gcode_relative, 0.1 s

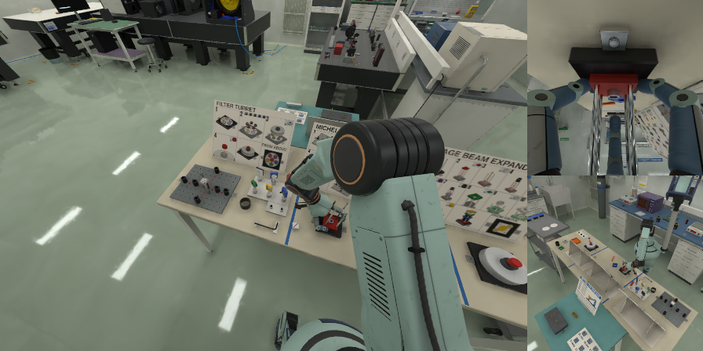R 419 75 36, 2 -65 -76, 88 -36 32, 68, tips 0 -44 146, 36 21 147, -35 20 146. Base. Camera 41 235 699, 59 20 -78, 33 -95 0

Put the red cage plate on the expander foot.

G91 G1 X0.0 Y0.0 Z0.0 A0.0 B0.0 C0.0 S71.2
